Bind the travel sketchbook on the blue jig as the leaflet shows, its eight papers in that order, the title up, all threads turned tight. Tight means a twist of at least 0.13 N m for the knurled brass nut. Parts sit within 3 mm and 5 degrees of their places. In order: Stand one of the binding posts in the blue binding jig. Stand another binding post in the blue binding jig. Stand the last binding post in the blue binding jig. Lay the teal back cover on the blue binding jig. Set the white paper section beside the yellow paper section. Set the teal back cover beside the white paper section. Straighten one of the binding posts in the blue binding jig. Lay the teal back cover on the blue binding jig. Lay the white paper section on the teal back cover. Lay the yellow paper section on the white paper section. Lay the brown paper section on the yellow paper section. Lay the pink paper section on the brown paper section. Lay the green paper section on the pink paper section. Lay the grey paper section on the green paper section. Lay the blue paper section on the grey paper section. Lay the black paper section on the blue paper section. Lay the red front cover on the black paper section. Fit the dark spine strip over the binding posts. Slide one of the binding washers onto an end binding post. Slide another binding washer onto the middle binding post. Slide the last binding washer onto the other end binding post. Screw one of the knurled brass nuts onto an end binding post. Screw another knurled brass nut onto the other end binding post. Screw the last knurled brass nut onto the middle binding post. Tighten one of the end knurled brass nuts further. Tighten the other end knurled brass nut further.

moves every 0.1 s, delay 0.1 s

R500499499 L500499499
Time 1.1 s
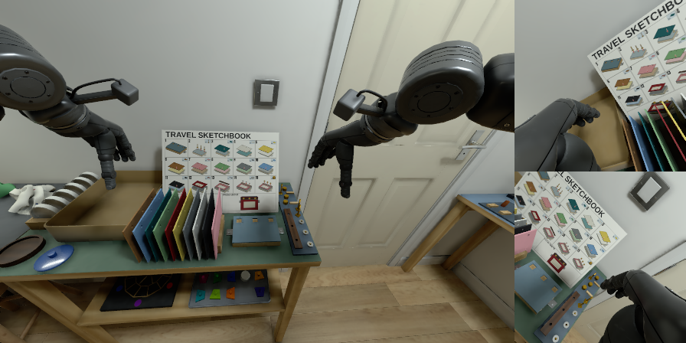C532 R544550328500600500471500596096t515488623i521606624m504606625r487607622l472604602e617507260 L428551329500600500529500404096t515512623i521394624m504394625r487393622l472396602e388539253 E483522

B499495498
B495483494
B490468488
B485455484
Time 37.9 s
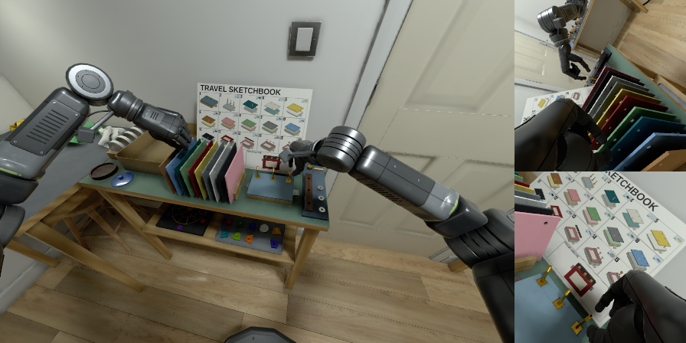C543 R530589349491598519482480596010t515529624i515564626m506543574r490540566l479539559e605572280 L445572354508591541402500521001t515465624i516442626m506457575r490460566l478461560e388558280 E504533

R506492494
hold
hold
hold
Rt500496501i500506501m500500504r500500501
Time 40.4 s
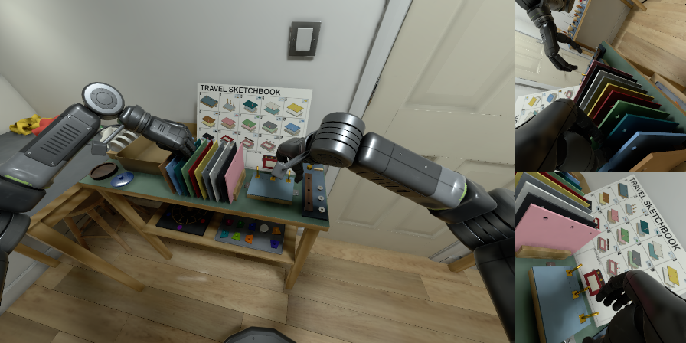C543 R524583337514597519450490586048t515515625i521578626m504579626r487579622l472580609e602564284 L445580355508591541402500521000t515462624i516446626m506457575r490460566l478461560e387561279 E504533

R484494482500485485500t500509500i500487500m500488500r500488500l500487500 Lt501492497i501509496m500500498r500499498l501500498
R484495482500484485500t500510500i500488500m500487500r500488500l500489500 Lt501487495i502514494m500500497r500500497l501500497
R485494482500484486500t500511500i500494500m500494500r500495500l500495500 Lt501486495m500500497r500500497
R485494482499484486500t500505500i500496500m500495500r500495500l500497500 L501489499m500500497r500500497l501500497
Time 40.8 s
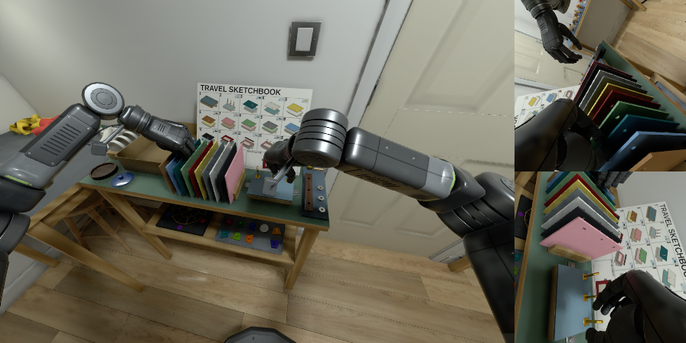C543 R518581331529593524433502574021t515527625i521563626m504564626r487564622l472565609e596558288 L445580355508591541402500521000t515461624i517448625m506457572r490460564l479461558e387561279 E504533

R485494483500485485500m500499500e482482509 L500475499m500500497r500500497e502488504
R485495482500485485500t501504498i500496499m500496499r500498500 L500458499m500500497r500500497l501500498e505481507
R485495482500485485500t500502500i500500499m500499500 L500448499m500500497r500500497l500500498e508477509
R485495482499484486500m500499500 L501443499e512475512
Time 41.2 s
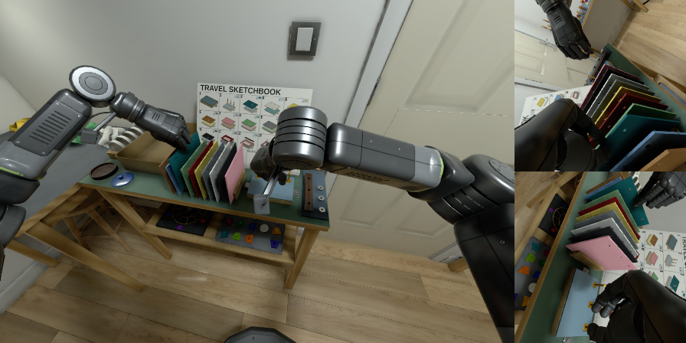C543 R513579325541586531421517559012t515533624i521559625m504561625r487561622l472563609e589552291 L445570355508591541402500520000t515461624i517448625m506457569r490460561l479461555e388558280 E504533

R485494482499484485500i500502500 L501440499t502487495m500500497r500499497l500500498e514473512
R486495482500485485500 L501441499500500500500e516470513
R487496483500485485500 L502440498500500499500m500500497l500499498e518469513
R488497484500485485500e481481503 L503450494498501495500e513476508
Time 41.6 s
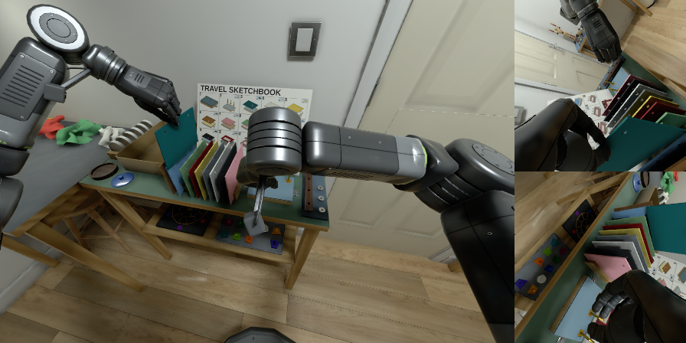C543 R508577319550577540416534542013t515533625i521561625m504560626r487561622l472563609e581546294 L445549355509591541402500521000t515460624i517448625m506457565r490459558l479461553e393548285 E504533

R491498487499485485500e484475501 L504466488496504489500m500499498r499499499
R493500489499485485500e485478500 L504484484493506485500
R495503491499485485500e486487501 L504496483492507483500m500499499r500499499l500499499
R498504493499485485500 L506501483492507483500
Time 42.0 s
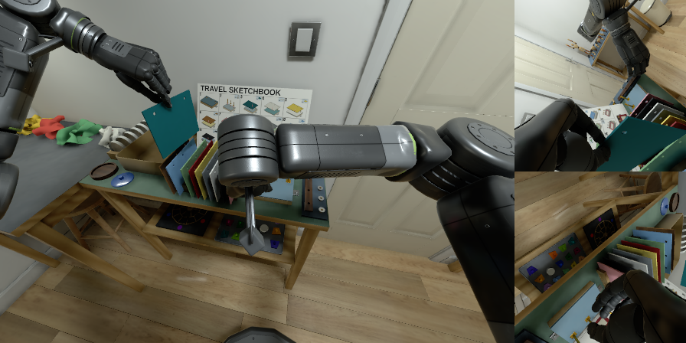C543 R504577315556566550418551525013t515533625i521561625m504560626r487561622l472563609e574538295 L446537350524591534405516525000t515460624i517448625m506456563r490459557l479460552e396542287 E504533

R501505495499485485500 L507504483492507483500
R502505496498485485500 L507503482492507482500r500498499l500499500
R502506496499486484500 L506503482492506482500
R501506496499486484500 L505503483492506482500
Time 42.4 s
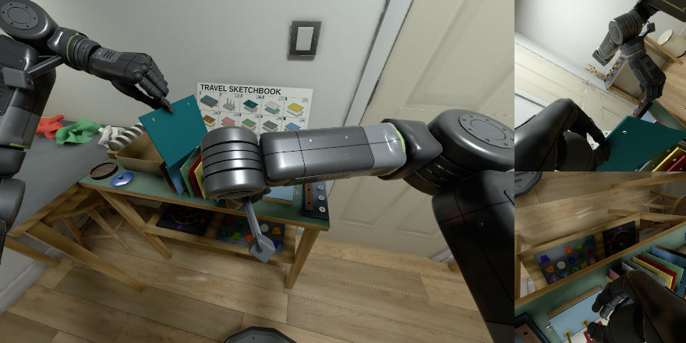C543 R504578313557556560426567508013t515533625i521561625m504560626r487561622l472563609e570535295 L450538344547586522413540531000t515460624i517448625m506455563r490457556l478458551e393550285 E504533

R501506496499486484500 L505504483492507482500
R502506496498486485500 L506504483492507483500e495522493
R503506496498486485500e491492499 L507504483492507483500e495522492
R503506496499485485500e490482496 L507503483492507483500e498525493
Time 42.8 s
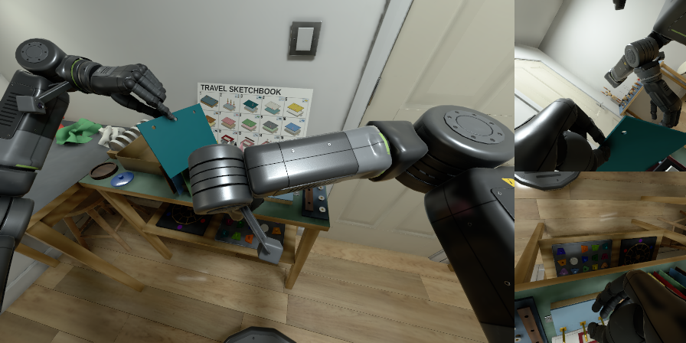C543 R504581313556545570442581494013t515533625i521561625m504560626r487561622l472563609e566534295 L452540337567574509428561532000t514460624i517448625m506455563r490457556l478458551e391559282 E504533

R502506496499485484500e489482496 L507505483492507482500t503488496e502531495
R502506497499485484500e489488497 L506504484492507484500e506533497
R502506497499486485500 L505504486493506486500e508531498
R504506497499486485500 L504501491496504491500e508523499
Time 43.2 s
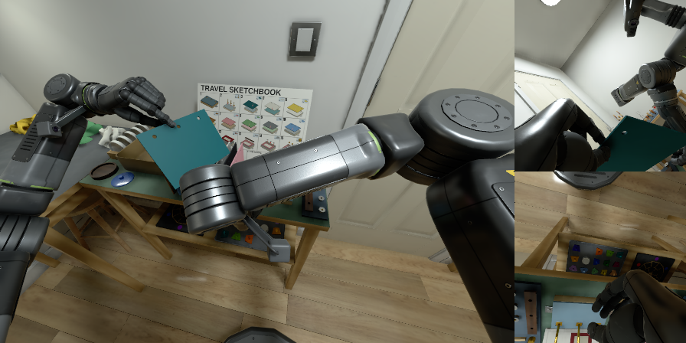C543 R505583313549535580462591483013t515533625i521561625m504560626r487561622l472563609e562529294 L455541331582557495446579530000t515460624i517448625m506455563r490457556l478458551e391569280 E504533

R504506496499486485500 L503500495
R503506496498485484500 Lt504487495
R503506496499486484500 L501499498499500500500
R503505497499486484500e492502501
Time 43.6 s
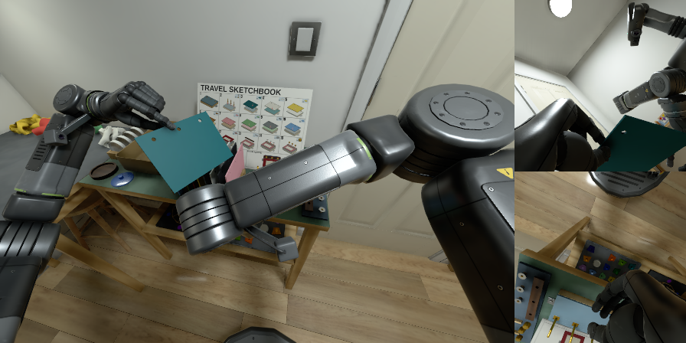C543 R505585312539527588486596477013t515533625i521561625m504560626r487561622l472563609e559528294 L455541329585552492452582530000t515460624i517448625m506455563r490457556l478458551e392575280 E504533

R503505497499486485500e494511503
R503505497498487487500e496517504
R503504497499489489500e499520505 L502498499
R502503498499493492500e499516504
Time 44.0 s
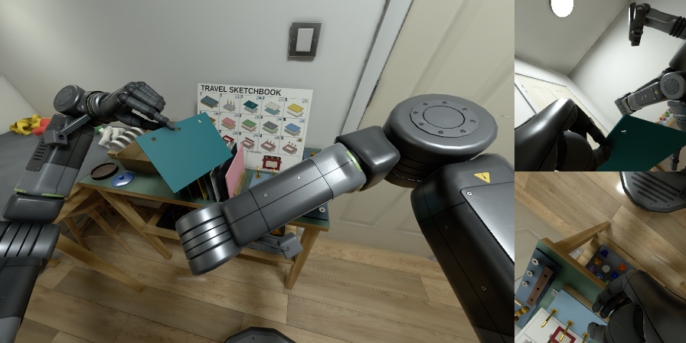C543 R506588311528522593509596475013t515533625i521561625m504560626r487561622l472563609e556531295 L455542329585552492452583529000t515460624i517448625m506455563r490457556l478458551e392575280 E504533

hold
R500499499500499499500
hold
hold
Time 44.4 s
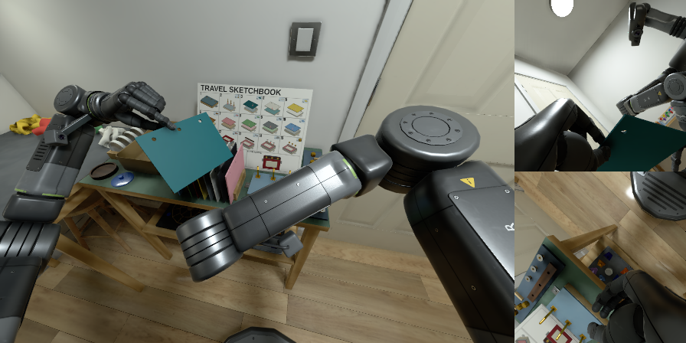C543 R506588311524521595515596475013t515533625i521561625m504560626r487561622l472563609e556534296 L456542329585552491452583529000t515460624i517448625m506455563r490457556l478458551e392575280 E504533

hold
hold
R502499499 L502499499
hold
hold
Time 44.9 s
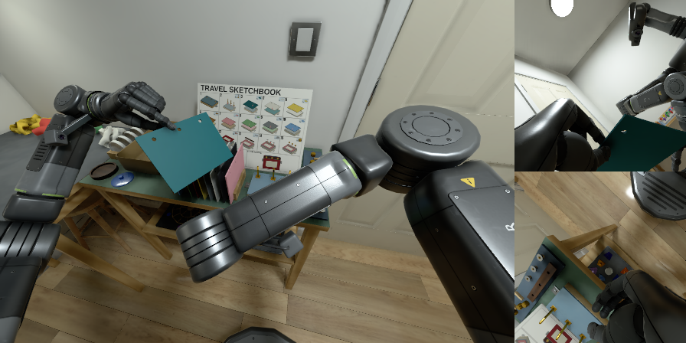C543 R506588311524521595515596475013t515533625i521561625m504560626r487561622l472563609e556534296 L456542329585552492452583529000t515460624i517448625m506455563r490457556l478458551e392575280 E504533

hold
R500499499501499500500
R498498498504496502500e499491498
R496497498508492505500e498482495
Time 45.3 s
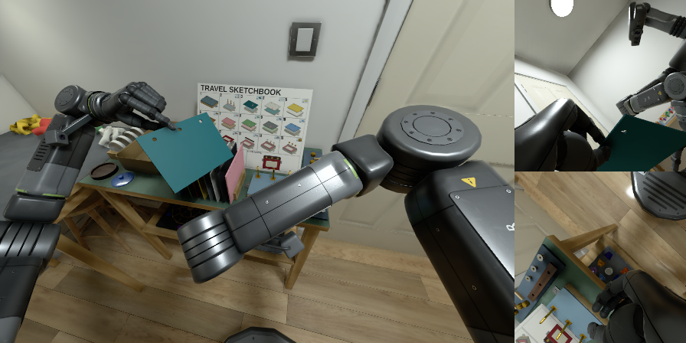C543 R506588311524521595515596476013t515533625i521561625m504560626r487561622l472563609e556534296 L456542329585552491452583529000t515460624i517448625m506455563r490457556l478458551e392575280 E504533

R494496498511489507500e500481495
R493496498512487507500e504490498
R492496498512485508500e504495498
R491495498513485508500e505499500
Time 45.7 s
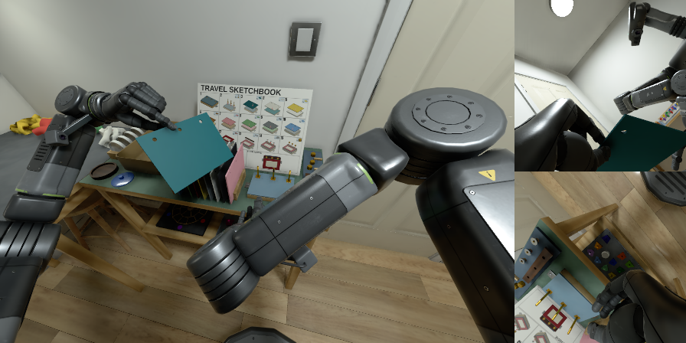C543 R502587311508508599509599491013t515533625i521561625m504560626r487561622l472563609e556529294 L456542329585552492452583529000t515460624i517448625m506455563r490457556l478458551e392576280 E504533

R491495498513485508500e505499500
R491495499514485508500e507506502
R492495499514485509500e506506501
R492497498513485509500e506505501
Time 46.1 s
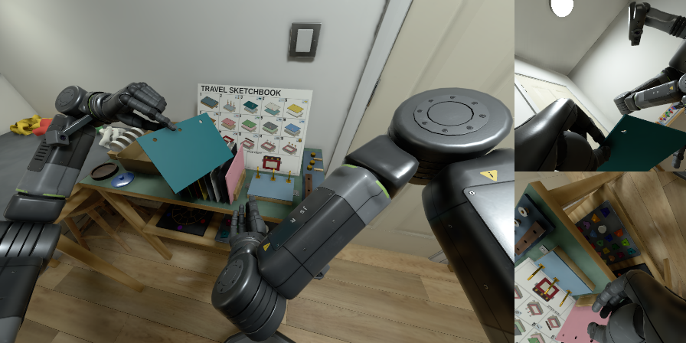C543 R498585311488491599499600509013t515533625i521561625m504560626r487561622l472563609e558529294 L456542329585552492452583529000t515460624i517448625m506455563r490457556l478458551e392576280 E504533

R491496499513485508500e505504501
R490495500514485508500e507505502 Lt505487495
R491496499514485508500e512516504
R491495500514485508500e518526504
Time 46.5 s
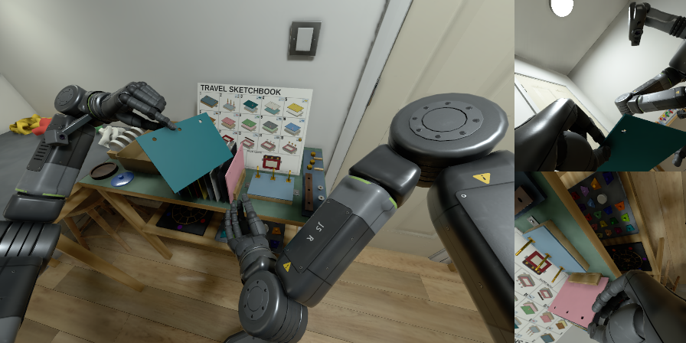C543 R493583311472472592484596525013t515533625i521561625m504560626r487561622l472563609e561531295 L456542329585552491452583529000t515460624i517448625m506455563r490457556l478458551e392576280 E504533

R491496500513485508500e525534504
R490496501514485509500e528536503
R490495500514485509500e529535500
R490495500514485508500e528534497
